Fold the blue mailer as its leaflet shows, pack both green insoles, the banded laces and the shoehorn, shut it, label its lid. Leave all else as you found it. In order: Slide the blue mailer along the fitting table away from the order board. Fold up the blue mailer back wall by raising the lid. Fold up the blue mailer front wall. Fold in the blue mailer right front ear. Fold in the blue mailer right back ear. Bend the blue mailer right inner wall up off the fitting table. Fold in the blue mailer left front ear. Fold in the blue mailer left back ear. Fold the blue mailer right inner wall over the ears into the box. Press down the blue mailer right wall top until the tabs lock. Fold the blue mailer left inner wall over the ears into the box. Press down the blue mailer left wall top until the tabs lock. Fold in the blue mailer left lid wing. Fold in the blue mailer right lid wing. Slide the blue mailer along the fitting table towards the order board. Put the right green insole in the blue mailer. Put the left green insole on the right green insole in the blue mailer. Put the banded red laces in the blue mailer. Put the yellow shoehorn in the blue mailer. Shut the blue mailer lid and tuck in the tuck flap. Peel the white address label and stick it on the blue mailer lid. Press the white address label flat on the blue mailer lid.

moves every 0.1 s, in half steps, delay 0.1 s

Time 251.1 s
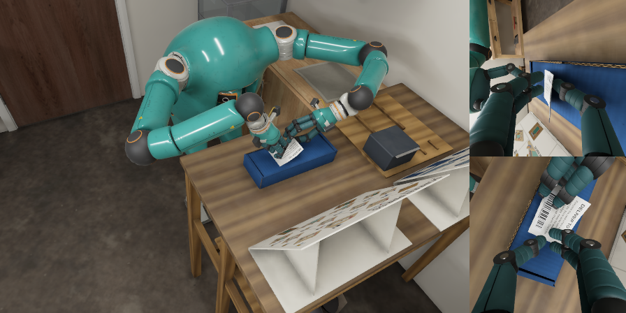C548 R546692430543588521578476442003t500489646i512510647m488510647e453671408 L559691442421559482555580521012t500515646i512486647m488487646e634662521

R510524506
R502524502
R500520502500498500500
R500516500
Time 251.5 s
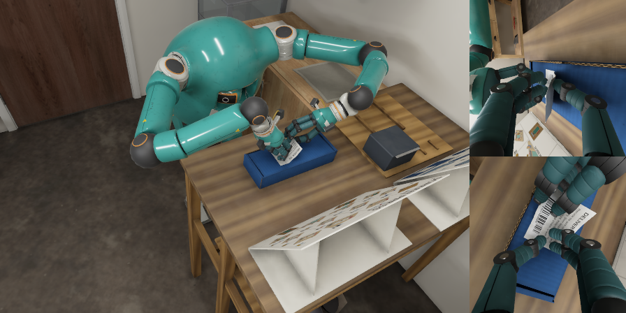C548 R549696432544588521578475443003t500490646i512510647m488509646e456673408 L558691442421559482556580521012t500516645i512486647m488487646e634662521

R500514500500500502500
Rt500499500
hold
hold
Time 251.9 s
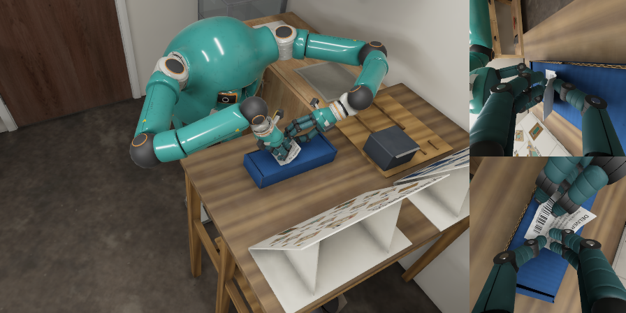C548 R549696432544588521578475443003t500490645i512510647m488510646e455673408 L558691442421559482556580521012t500516645i512486647m488487646e634662521

Rm500500501 L506500502e502490504
Rt500499501 L510500504e502490508
L512498506e502496508
Rt500498501m500500502 L512498508t500499500
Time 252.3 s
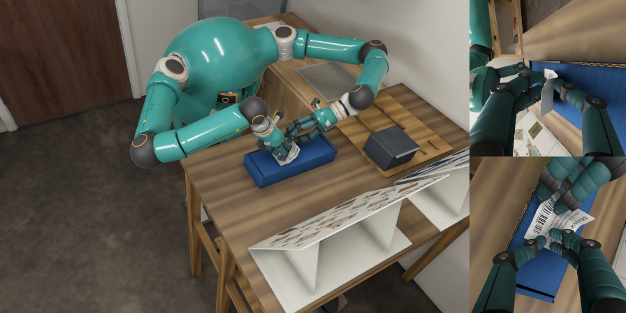C548 R549696432544588521578474443003t500490645i512510647m488510646e456674408 L560691442421559482556580521013t500517646i512486647m488487646e634660521

R500514498 L516498510
L520496512
Rm500502502 L524496512t500497499
L526492512
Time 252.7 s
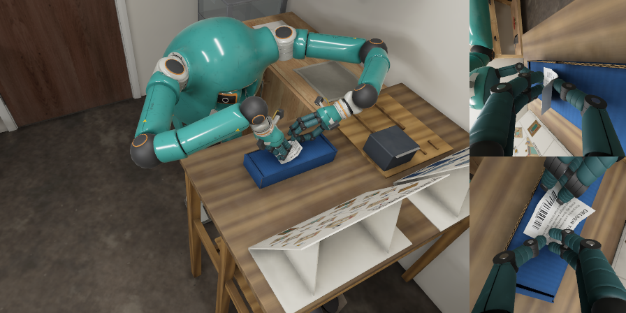C548 R549696432544588521578474443002t500489645i512510647m488507646e456674408 L563691445421559482556580521013t500516646i512486647m488486646e635661524

Rm500504503 L528486512
L528482512
Rt500498501m500505503 L518488508
hold
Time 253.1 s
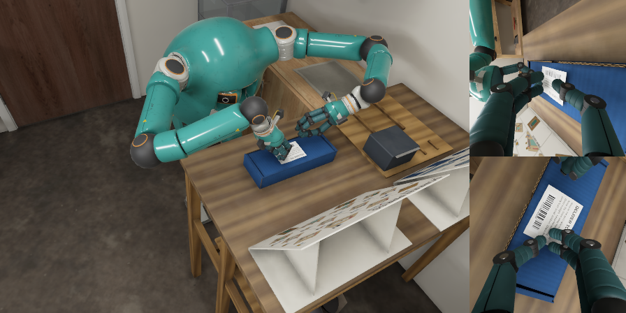C548 R549696432544588521578474443002t500489645i512510647m488507646e456674408 L569688447421559482556580521011t500515645i512486647m488486646e637660528

Rm500506503
hold
Rm500507503
hold
R502506500m500507503 L504506498508498488500
R504492504502502502500m500508503 L512514496520492468500
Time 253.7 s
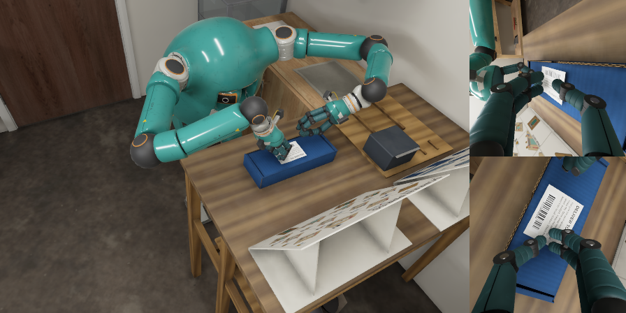C548 R549696432544588521578474443002t500489645i512510647m488508646e456674408 L569688448422560483556580522011t500515645i512486647m488486646e637660529

R512488514502504502500 L514520496525490456500e478446464
R520494526500508500500t500501500m500502500 L514524498525492454500
R518508526500508500500m500497499 L510526500520494464500
R508518514m500495498 L506526500512496480500
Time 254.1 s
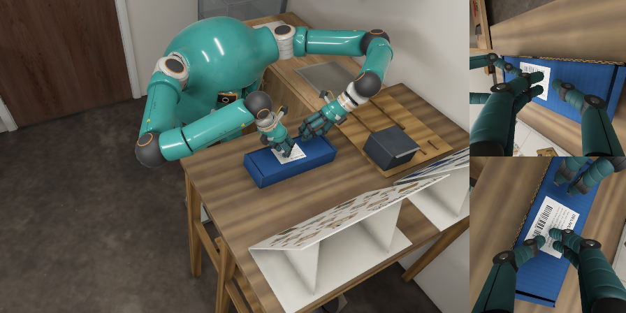C548 R552694435544588519576475440007t500488646i512510647m488514648e459672408 L572693447444583491575555537011t500515645i512486647m488486646e633651522

R500516500 L502518500504498492500
R494512496 L500510500
R492512494m500496499
R490512492m500495499 Lt500501500
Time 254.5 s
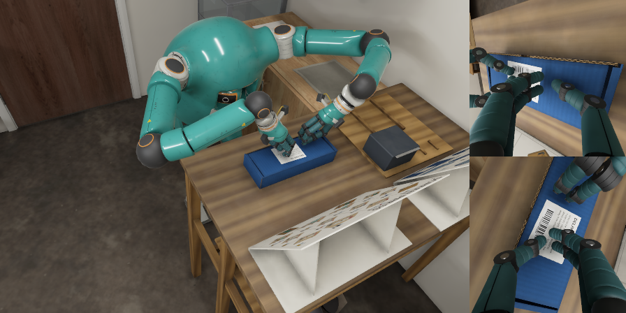C548 R552696436545587519575475439004t500490646i512510647m488513647e460673408 L573696448449586493578549540011t500514645i512486647m488486646e632650520

R488510490t500499500 Lt500501501
R488510492m500495499
R492510494m500495499 Lt500501501
hold
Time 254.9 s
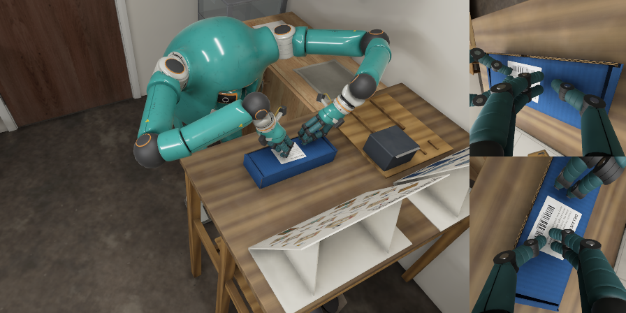C548 R551696435545587519575475439004t500489646i512510647m488512647e458673408 L573696447449586493578549540011t500514645i512486647m488486646e632650520

Rt500499500m500495499
Rm500494499 Lt500502500
Lt500503500i500499500m500499500
R500500496m500494498 L504490502t500512500i500491500m500491500
R508486498 L514472506t500523500i500483500m500483500
R526482502t500501500 L528454514t500527500i500476500m500476500
R546488503500502500500m500502501 L544444523t500521500i500477500m500477500
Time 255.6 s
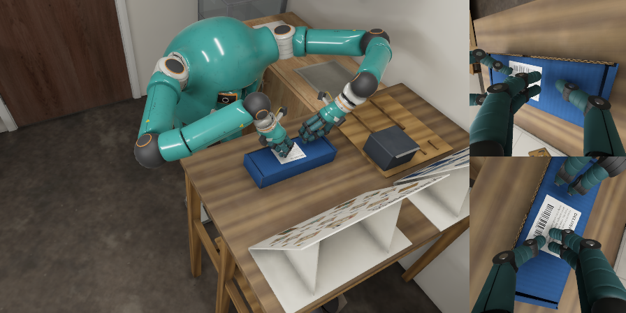C548 R551695435544588519575476439002t500488646i512510647m488506646e459673408 L574693448449586493578549540028t500524646i512480647m488480646e632649521

R542508503m500504501 L556446531t500511500i500485500e506476540
R522522502e512506500 L566452535m500492500
R508512504 L558462533
R508484510 L546474525
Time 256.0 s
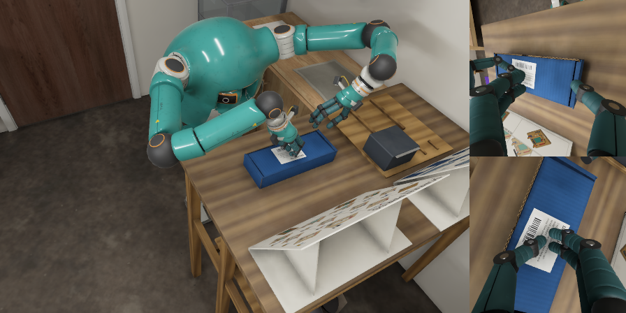C548 R559695436544588519575476438002t500489646i512510647m488508646e466673408 L586682454449586493577549540069t500544646i512458647m488458646e634645529

R516480526m500501501 L532486516
R525492542
R520510540 L502500502
R510522520
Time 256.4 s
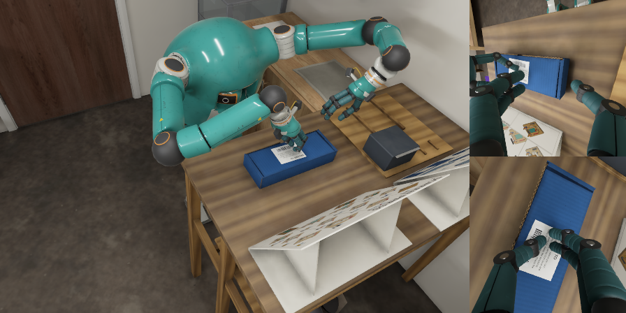C548 R562693441544588519575476438003t500490646i512510647m488510647e471671408 L593678458449586493577549540070t500544646i512458647m488457647e635645533

R502522506
hold
R500508500
hold
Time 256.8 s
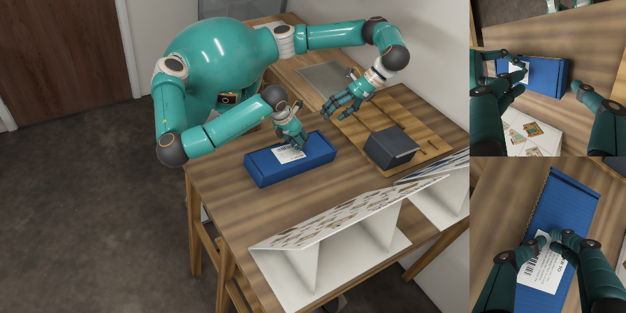C548 R564696444544588519575475438003t500490645i512510647m488510646e473672408 L592678458449586493578549540070t500544646i512458647m488457647e635645533

Rt500499500i500501500
R498496500t500489500i500509500m500510500
R496476498t500478499i500517500m500520500
R480454488t500474499i500523500m500528499
R456446477t500475500i500526500m500527500
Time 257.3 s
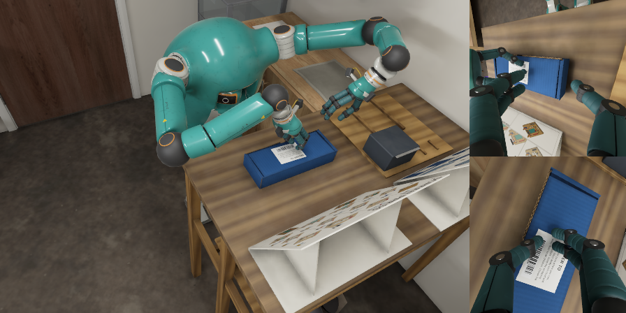C548 R563694443544588519575476438019t500481646i512516647m488517646e473671409 L593678458449586493578549540070t500544646i512458647m488457647e635645533

R438446467m500518500
R428450461m500509500
R425454459t500497500i500505500
R424454461e430476505
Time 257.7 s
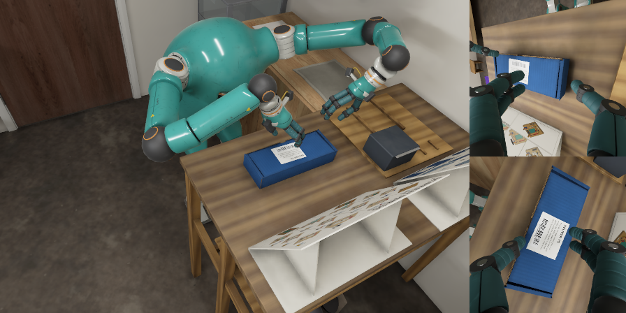C548 R551682437544588519575475438067t500457646i512541647m488542647e462666408 L593678458449586493578549540070t500544646i512458647m488457647e635645533

R428454461e432472507
R428454461e436480509
R438460467e450484511
R452470475
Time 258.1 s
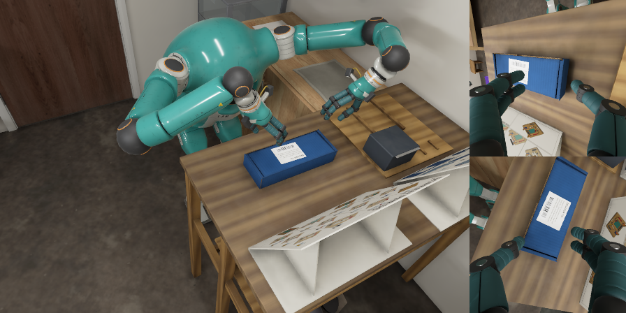C548 R535672428544588519575475438069t500456646i512542647m488543646e447662409 L593678458449586493577549540070t500544646i512458647m488457647e635645533

R470482484
hold
hold
hold
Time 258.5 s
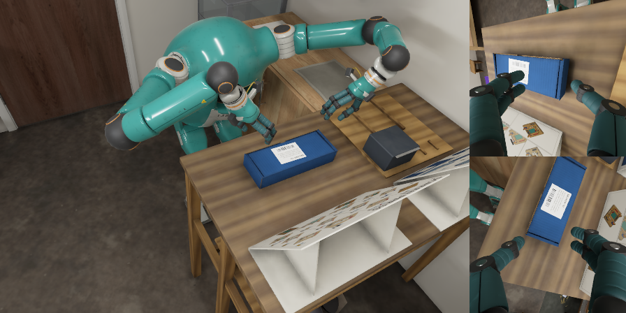C548 R528668424544588519575476438069t500456645i512542647m488543646e442660411 L593678458449586493578549540070t500544646i512458647m488457647e635645534

R500500500
hold
hold
hold
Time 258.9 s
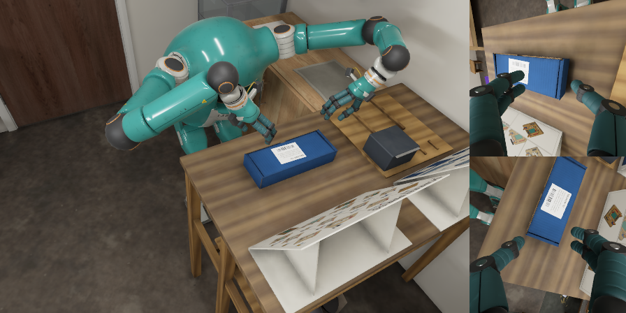C548 R528668424544588519575476438069t500456645i512542647m488543646e442660411 L593678458449586493578549540070t500544646i512458647m488457647e635645534

hold
hold
hold
hold
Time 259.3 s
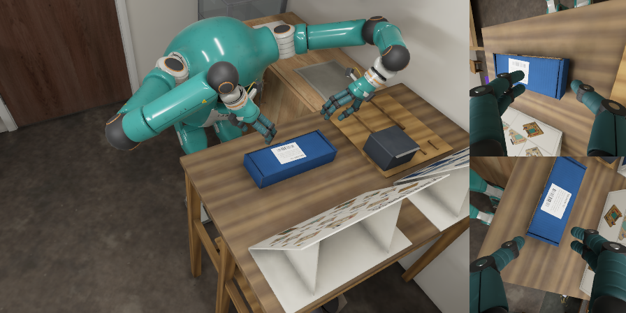C548 R528668424544588519575476438069t500456645i512542647m488543646e442660411 L593678458449586493578549540070t500544646i512458647m488457647e635645534

done
